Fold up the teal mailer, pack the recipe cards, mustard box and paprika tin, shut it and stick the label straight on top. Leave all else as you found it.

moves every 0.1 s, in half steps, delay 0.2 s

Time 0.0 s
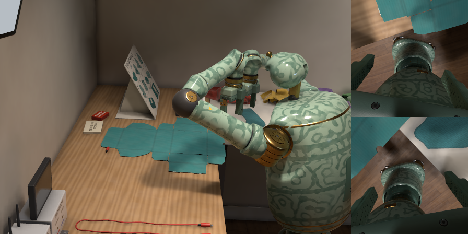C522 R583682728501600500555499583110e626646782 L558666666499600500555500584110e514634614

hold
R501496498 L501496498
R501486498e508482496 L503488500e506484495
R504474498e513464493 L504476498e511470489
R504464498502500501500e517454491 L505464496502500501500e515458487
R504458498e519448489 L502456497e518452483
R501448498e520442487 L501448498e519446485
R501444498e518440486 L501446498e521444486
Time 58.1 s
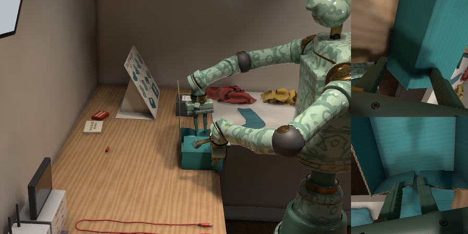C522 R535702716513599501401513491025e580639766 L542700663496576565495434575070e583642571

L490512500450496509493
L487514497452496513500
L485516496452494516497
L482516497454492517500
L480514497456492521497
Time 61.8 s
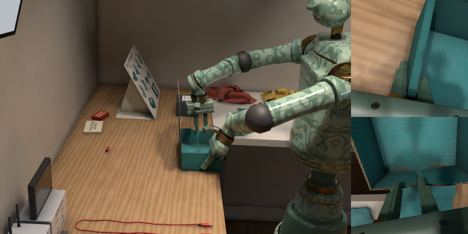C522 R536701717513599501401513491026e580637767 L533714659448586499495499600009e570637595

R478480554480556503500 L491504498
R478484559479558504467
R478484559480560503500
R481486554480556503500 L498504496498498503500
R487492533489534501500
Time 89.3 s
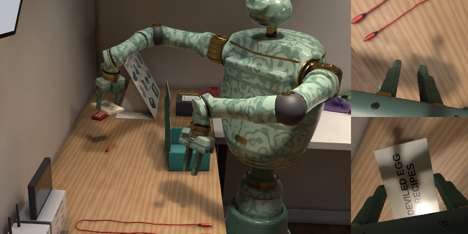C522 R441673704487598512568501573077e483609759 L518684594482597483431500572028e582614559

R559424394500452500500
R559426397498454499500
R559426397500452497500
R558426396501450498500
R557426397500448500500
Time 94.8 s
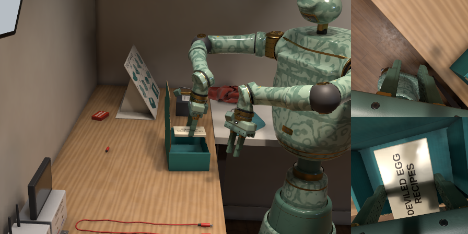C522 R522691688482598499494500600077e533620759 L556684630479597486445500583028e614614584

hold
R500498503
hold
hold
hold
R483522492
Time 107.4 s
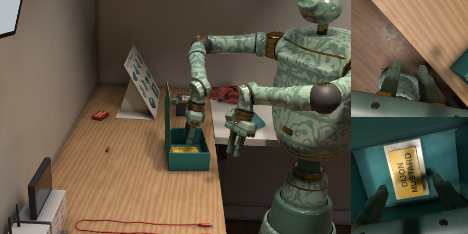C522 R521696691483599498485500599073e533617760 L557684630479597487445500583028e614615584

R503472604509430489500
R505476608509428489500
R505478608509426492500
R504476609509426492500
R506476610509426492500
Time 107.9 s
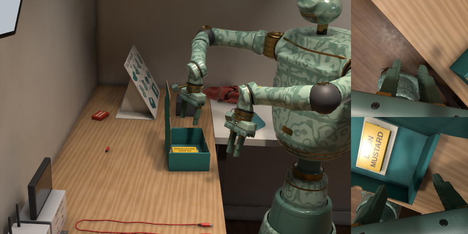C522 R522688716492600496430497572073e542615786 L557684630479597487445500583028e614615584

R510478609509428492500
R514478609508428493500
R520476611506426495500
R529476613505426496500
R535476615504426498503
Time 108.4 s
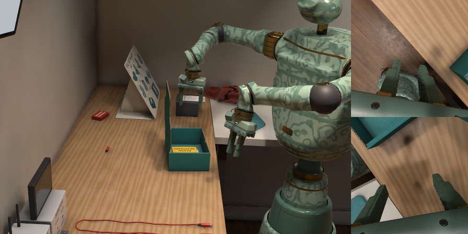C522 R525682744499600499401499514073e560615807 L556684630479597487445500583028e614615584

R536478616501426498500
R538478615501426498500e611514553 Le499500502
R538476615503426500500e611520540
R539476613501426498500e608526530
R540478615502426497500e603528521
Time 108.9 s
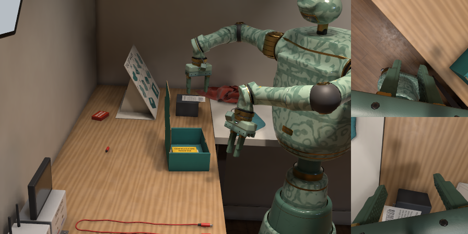C522 R534676774499600499414499449076e588618823 L557684630479597486445500583028e614614584

R542478613502426497500e594528512
R545478605501426496500e580524504
R550476599502426491500e570518501
R553478592503428487500e554510499
R555478586504428485500e542502497
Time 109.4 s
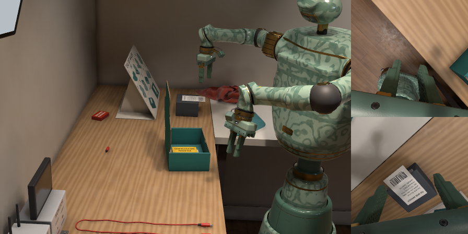C522 R545670801502600500464501407076e611625825 L557684630479597486445500583028e614615584

R556478584503428482500e541490499
R559478581503428482500e541474499 Le499500502
R561478582505428481500e544462499
R562478580505428481500e544470496
R559478581503428482500
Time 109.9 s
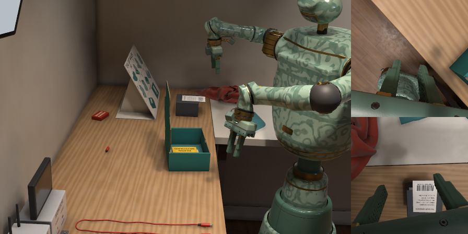C522 R559665823514599508529504404076e623621825 L557684630479597486445500583028e614614584

R555480573502434484500
R535486547501458488500
R514494518502484494500
hold
hold
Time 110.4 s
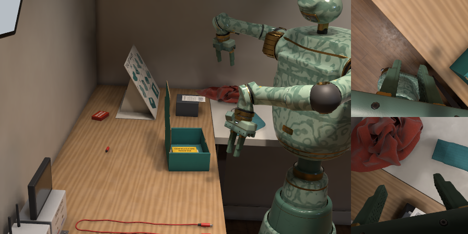C522 R570661837519597517568500426076e630621823 L557684630479597486445500583028e614614584

B500500501
B501500508
B502499521
B503499537
B504499551
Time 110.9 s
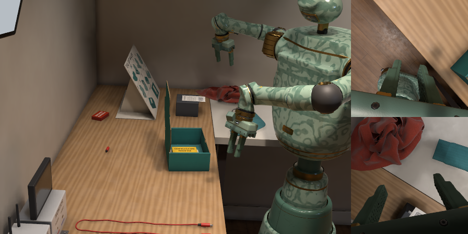C522 R566661835519597518569500428076e627621822 L558684628480597486442500582028e616614584

B505498562
B506498569
R502500501 B507498573
B507498574
B506498570
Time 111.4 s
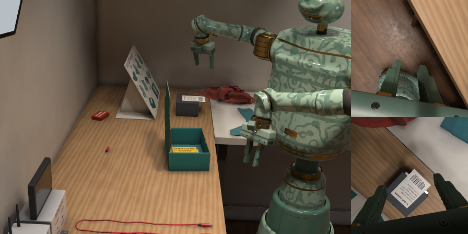C522 R535661812514597522584500445076e597621814 L574684608483597482426500567028e641614578

B505499561
B504499552
B503499539
B502499524
hold
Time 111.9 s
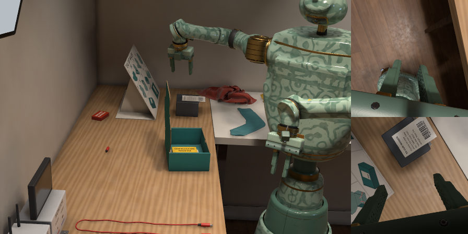C522 R512661785509597524593500464076e572621799 L593684593487597479413500550028e664614579

B503498501
B508494500
R498500499 B513490502
B518487503
B522485503
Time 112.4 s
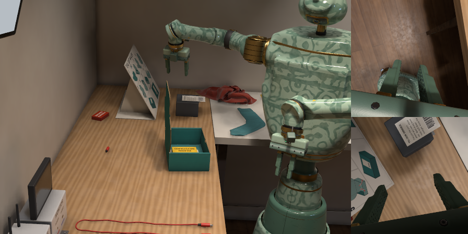C522 R507661781509597524594500466076e566621797 L591684591488597478412500548028e663614578

B526482504
B529480505
B531478505
B533477505
B534476505
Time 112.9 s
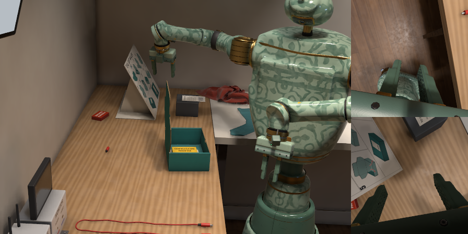C522 R489661773508597525595500468076e549621789 L577684584488597478411500547028e649614572

B533476505
B533477505
B531478505
B529480505
B526481505
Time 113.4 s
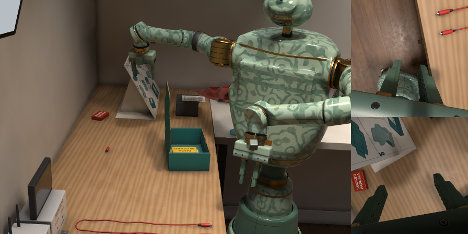C522 R468661762508597525595500469076e527621780 L559684576489597478411500545028e631614564

B522484504
B518487503
B514491502
B509494501
hold
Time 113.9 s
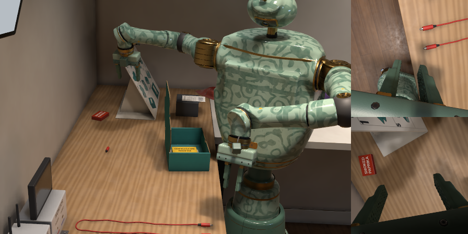C522 R454661755508597525596500471076e514621774 L548684570489597478410500544028e620614560

hold
hold
hold
hold
hold
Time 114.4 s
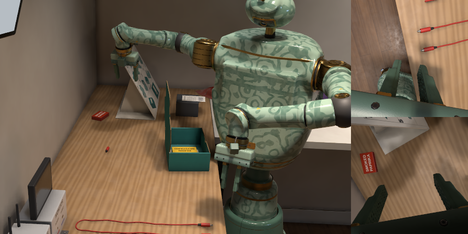C522 R454661755508597525596500471076e513621773 L547684569489597478410500544028e619614559

hold
hold
R494504501495532506500
R487508500489564514500
R483510502487578517500e504506501
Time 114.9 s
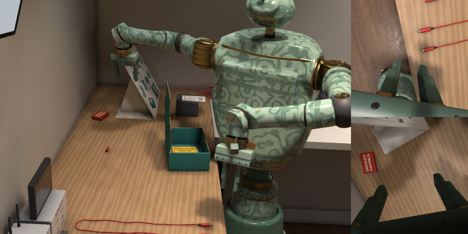C522 R453661755508597523593501463076e512621773 L547684569489597478410500544028e619614559

R483510502487578517500
R484510501488578519500
R484510501488578519500
R484510501487578517500e512512501
R483510502488578516500e516518502
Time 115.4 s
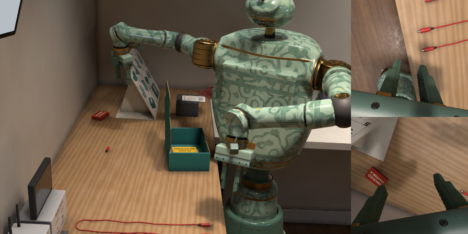C522 R448664755503600507544505411076e514621774 L547684569489597478410500544028e619614559

R478512506493578515500
R474516508497578513500
R471518508501580508500e488488499
R469518511502580507500e478486496
R467518513504580505500e472484494
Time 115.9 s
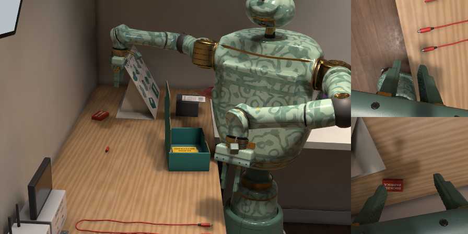C522 R442668756494600503473501404076e515622774 L547684569489597478410500544028e619614559

R467518513504580505500e470482492
R469518514504582505500e469482491
R471520515504582505500
R472522516504580505500
R474524518504578505500e467486487
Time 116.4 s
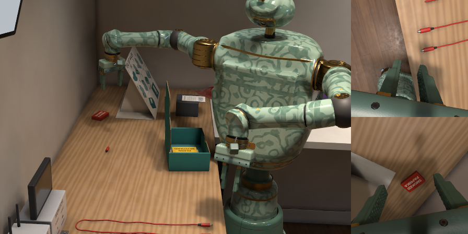C522 R434673760495599510415501447076e507617771 L547684569489597478410500544028e619614559

R471540531505568504500e462502483
R466556544504554501500e454514477
R467566553504546501500e456522476
R470570555504542501500e460528474
R473572558504542501500
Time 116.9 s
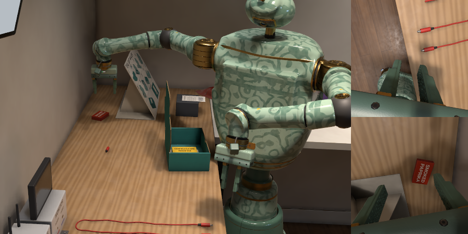C522 R425686769501599515400501503076e496618766 L547684569489597478410500544028e619615559

R477568556504540501500
R486540535503524502500
hold
hold
R503498500500500500500
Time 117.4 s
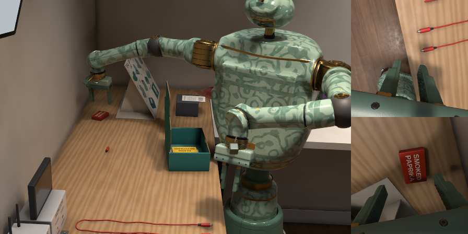C522 R421699780505598517404500530076e486623760 L547684569489597478410500544028e619614559

R500500500
hold
R499504502
R495526506
R491552511
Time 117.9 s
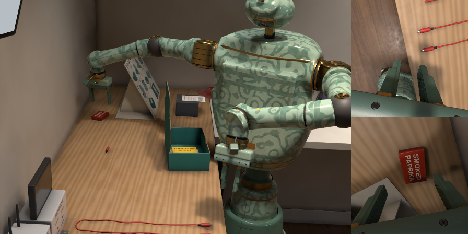C522 R421699780505598517405500530076e486623759 L547684569489597478410500544028e619614559

R490564513
R491560511e477548464
R497550508e484550468
R502542501500500500473e491544473
R501528498e495530481
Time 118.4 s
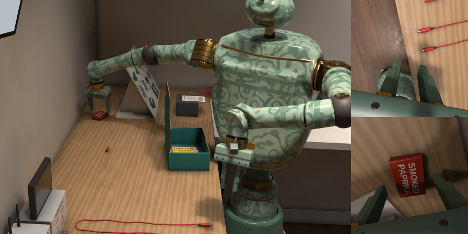C522 R419714782505598516404500530076e480634751 L547684569489597478410500544028e619614559

Re499514492
hold
R502502501
R502502501500500500496
hold
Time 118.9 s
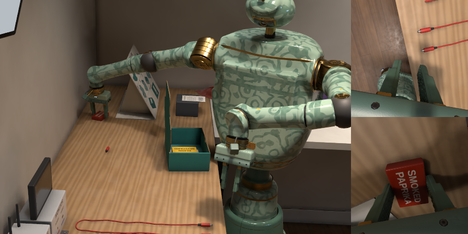C522 R419717782505598517404500529052e479638749 L547684569489597478410500544028e619614559

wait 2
R502474494e516490522 L530498490504502498500
R503444487e531474542 L560496481508504496500
R511424473 L577494476509506495500
R518422453 L577496476510506493500
R525428431 L572496475510506493500
R533438414497502500500 L572496475510506493500
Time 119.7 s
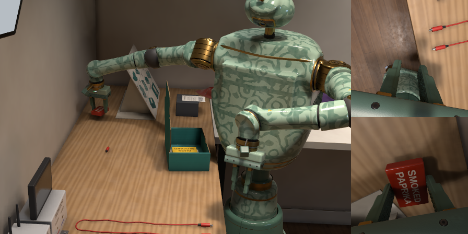C522 R420706778505598517404500529052e487631759 L559684565491598483412500547028e634614557

R542442409497506500500 L574496476510506493500
R546442407494514501500 L570496478508504493500
R552446409490524503500 L543496487505502496500
R560448412489532504500 L515498494
R575452429486538505500e552468528
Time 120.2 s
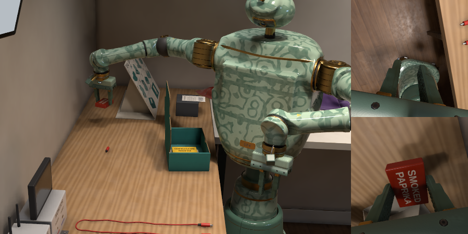C522 R430689756504599515407498536052e497621767 L577683559495600491414500551028e650613558

R590454446485544506500e570472531 L500500500
R604460467485546506500e593476534
R604466479486542505500e601476530
R567480488490526503500
R526492495
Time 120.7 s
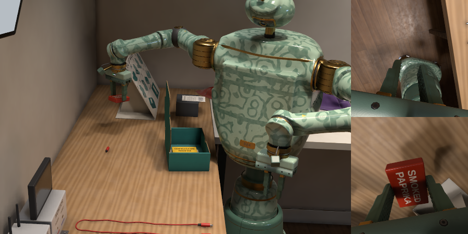C522 R452677741500600503426498567052e517614775 L578683559496600492414500551028e650613558

R504500498497502498500
hold
hold
hold
hold
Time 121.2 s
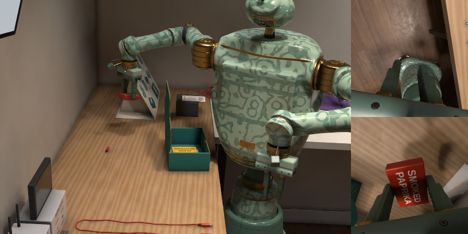C522 R457676740500600500431500573052e520613775 L577683559496600492414500551028e650613558

hold
R500500500 L501500498
hold
L501500498
hold
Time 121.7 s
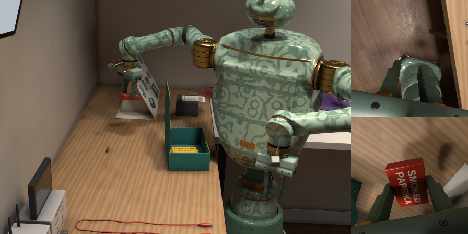C522 R457676740500600500431500573052e520613775 L578683558496600492414500551028e650613558

hold
B499500498
B498502492
B495504482
B492506472
B490508463
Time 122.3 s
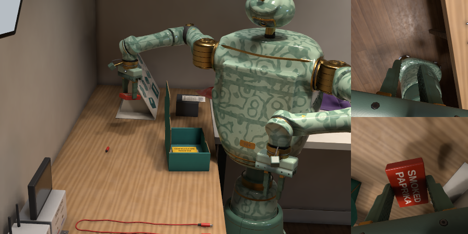C522 R459676742500600500432500574052e524613777 L576683559496600492415500552028e649613557

B488511454
B485512446
B483514438
B482515432
B481517427
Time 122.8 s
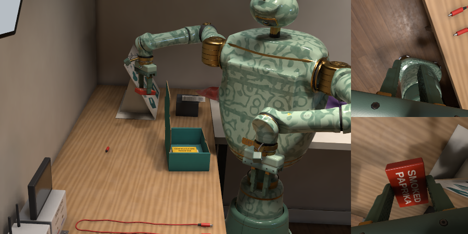C522 R479676765500600500445500584052e551613790 L565683565495600493424500565028e635613552

B480518423
B479519419
B478519417
B478519416
B478519416
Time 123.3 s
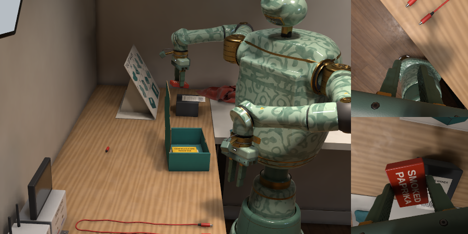C522 R521676796500600500470500596052e598613800 L549683580493600495445500584028e612613548

B478519417
B479519420
B480518425
B481516430
B482515435
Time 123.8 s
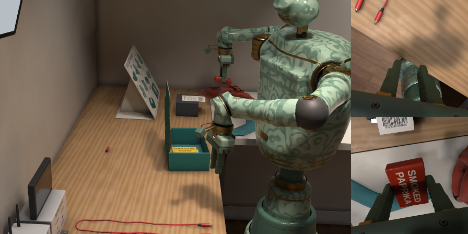C522 R575676815500600500500500600052e649613796 L537683600492600497473500596028e588613551

B485513441
B487511449
B489509458
B490508466
L500500500 B493505476
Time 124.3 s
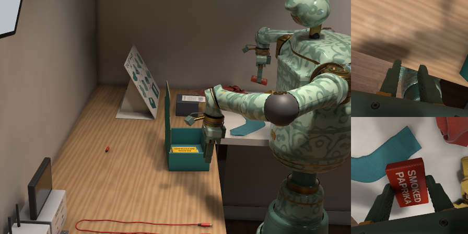C522 R616676818500600500522500598052e682613785 L532683617491600499494500600028e572613557

B496503486
hold
hold
hold
hold
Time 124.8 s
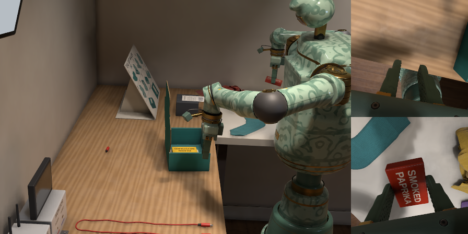C522 R628676818500600500528500596052e689613781 L532683622491600500500500600028e568614559

R459504471500496500500
R414508441500494500500e459492544
R392510427500492500500e438496558
R394510428500492500500e431498560
R395512427499490502500e416500564
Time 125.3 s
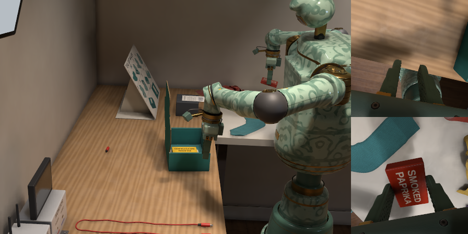C522 R616677810500600500525500597052e682611789 L532683622491600500500500600028e569614559

R398510426499490502500e402500561
R399510422499492502500e393504557
R402510417500492503500e388510547
R408510409500492503500
R415510404499492502500
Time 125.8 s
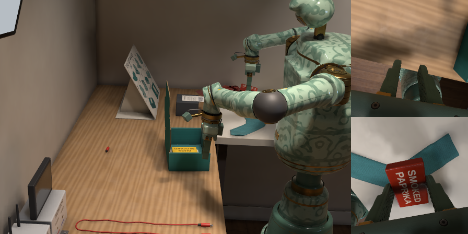C522 R589680790501600500517500598052e656612804 L532683622491600500500500600028e568614559

R417510401499492502500
R419510402499492502500
R419510399500492500500
R421508399500494500500
R421508399499494502500e363512465
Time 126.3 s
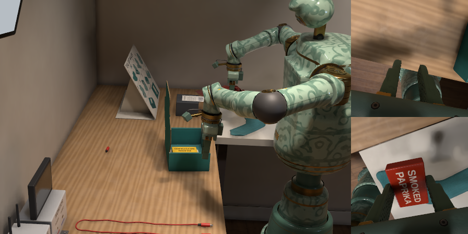C522 R567683765500600500510500599052e620616808 L532683622491600500500500600028e568614559

R423508400499492502500e373506455
R425508397500492503500e375512439
R431510393499492502500e387512433
R436510390499492502500e395510424
R441508389499492502500e405512417
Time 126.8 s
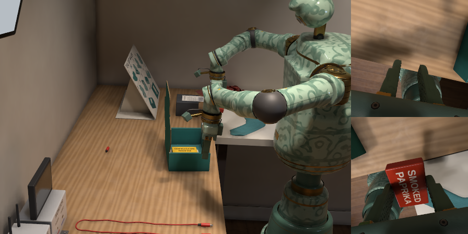C522 R547686739501600501504499600052e585620795 L532683622491600500500500600028e568614559

R447508386499492502500
R450508385499492502500
R450508385499492502500
R449508383499492502500
R449508383500492503500
